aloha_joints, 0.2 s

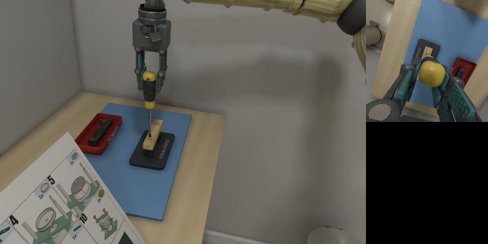R joints 140 51 52 96 -61 -91 -77, 724 -358 1057, 1 1 -100, 93 38 1, 31. Torso joints 455. Base. Camera 346 209 1360, 38 -76 -53, -88 -48 7
[2.445, 0.888, 0.910, 1.670, -1.057, -1.592, -1.348, 0.28, 0.455, 0.000, 0.000, 0.000]

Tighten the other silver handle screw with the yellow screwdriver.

[2.486, 0.870, 0.841, 1.676, -1.033, -1.554, -0.896, 0.19, 0.454, 0.000, 0.000, 0.000]
